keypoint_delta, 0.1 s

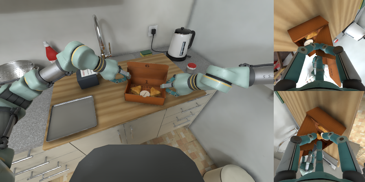R 147 388 390, -42 71 57, -40 42 -81, 19, tips 0 -17 146, 15 9 146, -15 9 146. L -57 365 435, 57 72 39, -24 -30 92, 2, tips 0 8 146, 6 -2 146, -12 -6 147. Base. Head 0 47. Camera 526, 0 73 68, 100 0 0

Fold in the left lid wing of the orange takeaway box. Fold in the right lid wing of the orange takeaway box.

R500507497497502497501499504t500499500i500500500m500500500 L499510493502495503500493512t500492495i488506492m514507492 E499500
